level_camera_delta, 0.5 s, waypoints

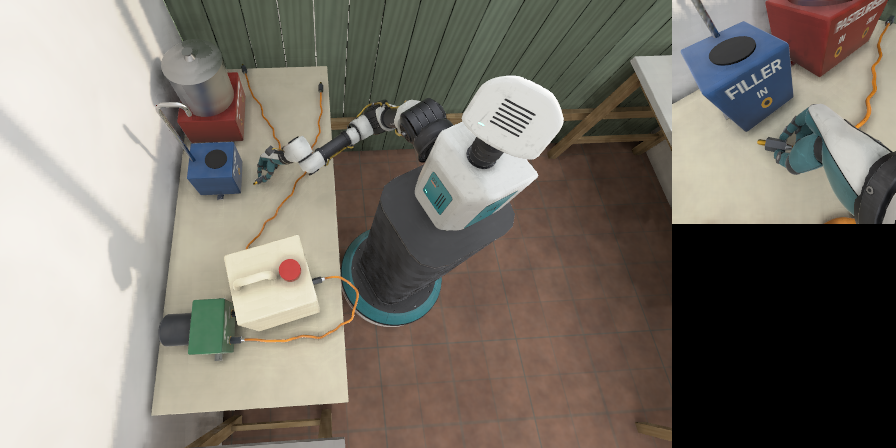R -264 1152 629, -40 75 -52, -60 21 77, 6, tips 14 34 124, 16 65 125, 7 45 63, -10 43 56, -22 41 51. Base. Camera 2021, 2 93 36, 100 -2 0

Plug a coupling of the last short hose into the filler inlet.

R486501517500543500494t503505499i500496499m500500501r500500501l501499501 B500500500
